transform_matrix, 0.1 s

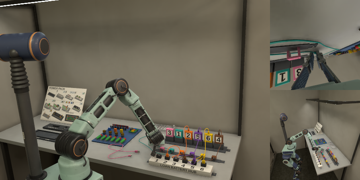R 677 25 871, 68 51 -53, -60 80 0, 12. Base. Camera -588 -906 1644, 73 63 -26, 64 -77 -6
matrix: -0.424 -0.599 0.679 0.677 -0.319 0.800 0.507 0.025 -0.847 -0.001 -0.531 0.871; gripper: 0.012
base: 0.000 0.000 0.000

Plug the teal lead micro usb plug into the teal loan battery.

matrix: -0.353 -0.744 0.567 0.679 -0.396 0.668 0.630 0.023 -0.847 -0.002 -0.531 0.872
